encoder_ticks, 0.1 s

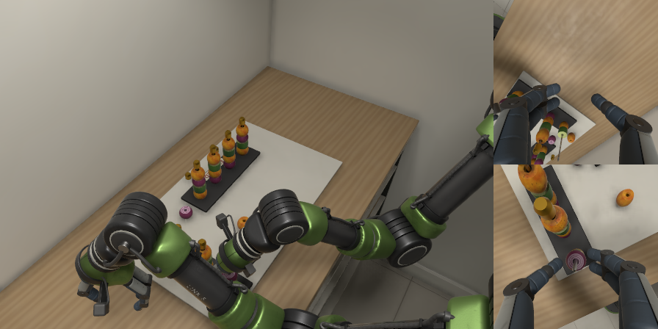R joints -42 23 106 -3 -86 154, 532 120 117, 30 -17 -94, -50 -86 0, 37, tips 0 -28 146, 12 25 147, -12 27 147. L joints 5 37 100 -15 -99 -164, 660 300 193, 0 0 -100, 88 47 0, 46, tips 0 32 145, 12 -31 147, -12 -31 146. Torso joints 588. Base. Camera 300 519 900, 30 -63 -71, -90 -43 0
1565,2311,3258,2009,1075,3802,37,0,-28,146,12,25,147,-12,27,147,2105,2467,3191,1881,922,178,46,0,32,145,12,-31,147,-12,-31,146,588,0,0,2048

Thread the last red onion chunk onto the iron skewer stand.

1583,2345,3321,2026,978,3780,44,0,-31,146,12,31,147,-12,30,146,2070,2473,3180,1877,923,183,46,0,32,145,12,-31,146,-12,-31,146,588,0,0,2048
